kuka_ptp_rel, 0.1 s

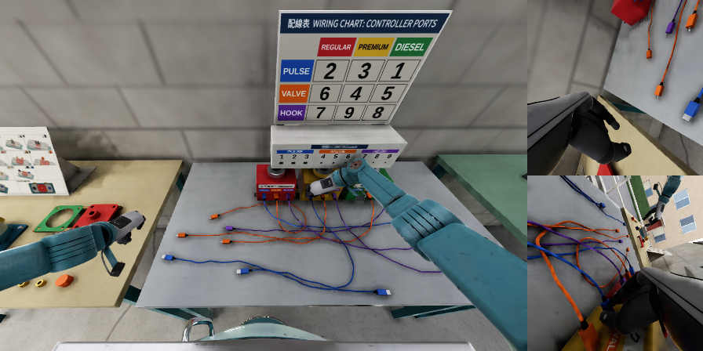R joints 55 20 -44 31 94 -66 -124, 584 -206 64, 38 12 -91, -21 98 4, 6, tips 21 35 124, 17 66 126, 7 45 63. L joints 5 82 -39 126 10 -52 47, 375 412 135, 12 41 -91, -96 28 0, 16, tips 15 -25 125, 15 -69 125, 6 -43 74. Torso joints 405. Base. Head 0 46. Camera 119 0 663, 70 0 -72, 0 -100 0

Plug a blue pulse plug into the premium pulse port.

R: PTP_REL {A1 -2.15, A2 3.35, A3 0.04, A4 8.46, A5 -0.86, A6 0.54, A7 5.58}
R: GRIP(16.5)
R: SET_thumb({thumb_x -1.0, thumb_y -0.3, thumb_z 0.0})
R: SET_index({index_x -0.6, index_y -2.0, index_z 0.0})
L: PTP_REL {A1 -0.07, A2 0.09, A3 0.00, A4 0.03, A5 -0.07, A6 0.06, A7 0.12}
L: GRIP(15.9)
